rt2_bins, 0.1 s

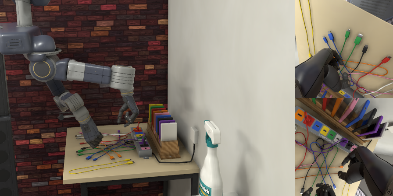R 432 -60 143, -54 9 -84, 78 -31 -54, 9, tips 15 30 125, 15 64 126, 7 43 74, -10 40 66, -22 39 60. L 321 -1 57, 64 54 -55, 10 66 75, 13, tips 17 -27 106, 17 -67 108, 7 -43 74, -10 -40 67, -21 -39 60. Base. Camera -72 -1752 739, 34 91 -26, 94 -35 -1

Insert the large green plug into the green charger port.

0 128 128 128 128 128 128 230 128 128 128 128 128 128 128 128 128 128 128 128 128 128 128 124 127 128 138 139 109 220 128 128 128 128 128 128 128 128 128 128 128 128 128 128 128 128 128 128
